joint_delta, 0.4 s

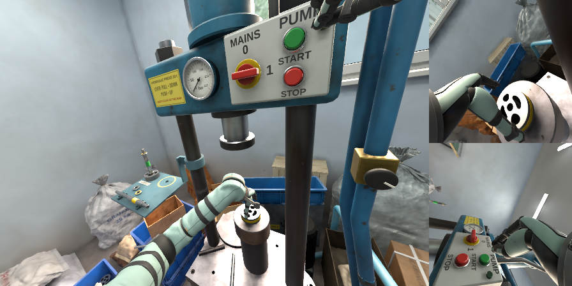R joints 109 37 -23 108 86 -56 -6, 409 95 1364, 68 69 -23, -52 68 52, 0, tips 12 33 104, 18 40 105, 4 40 105. L joints 41 47 -8 104 64 -104 68, 598 329 834, 3 1 -100, -98 -18 -3, 81, tips 12 16 101, 17 -91 103, 3 -95 103. Torso joints 158. Base. Head 43 10. Camera 196 65 1311, 66 67 -34, 66 -73 -16

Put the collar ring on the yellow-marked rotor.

Rt500504499i500502500m500500500 L527507502489549452518499t500500500i500497498m500500500 B500500500 E499501
